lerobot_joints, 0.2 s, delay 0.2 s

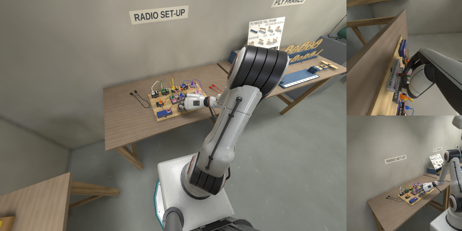R joints 38 25 126 -78 -80 -2, 565 -90 49, 76 13 -64, -4 99 15, 0, tips 24 51 154, 26 79 156, 9 64 89, -15 61 80, -31 59 73. Torso joints 508. Base. Camera 12 137 715, 57 -14 -81, -25 -97 0
{"j1.pos": 37.9, "j2.pos": 24.6, "j3.pos": 126.3, "j4.pos": -78.3, "j5.pos": -79.8, "j6.pos": -2.3, "grip.pos": 0, "thumb_x.pos": 23.9, "thumb_y.pos": 51.3, "thumb_z.pos": 153.9, "index_x.pos": 26.2, "index_y.pos": 79.4, "index_z.pos": 156.3, "middle_x.pos": 9.4, "middle_y.pos": 63.7, "middle_z.pos": 89.0, "ring_x.pos": -14.8, "ring_y.pos": 61.4, "ring_z.pos": 80.0, "little_x.pos": -31.3, "little_y.pos": 59.1, "little_z.pos": 72.6, "t1.pos": 507.8, "forward.pos": 0.0, "left.pos": 0.0, "turn_left.pos": 0.0}

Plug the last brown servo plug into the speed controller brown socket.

{"j1.pos": 38.0, "j2.pos": 25.4, "j3.pos": 126.4, "j4.pos": -78.0, "j5.pos": -79.6, "j6.pos": -3.3, "grip.pos": 0, "thumb_x.pos": 27.4, "thumb_y.pos": 73.0, "thumb_z.pos": 142.3, "index_x.pos": 30.4, "index_y.pos": 57.7, "index_z.pos": 143.3, "middle_x.pos": 9.3, "middle_y.pos": 63.7, "middle_z.pos": 88.9, "ring_x.pos": -14.7, "ring_y.pos": 61.6, "ring_z.pos": 79.8, "little_x.pos": -30.3, "little_y.pos": 59.1, "little_z.pos": 72.7, "t1.pos": 507.8, "forward.pos": 0.1, "left.pos": 0.0, "turn_left.pos": 0.0}
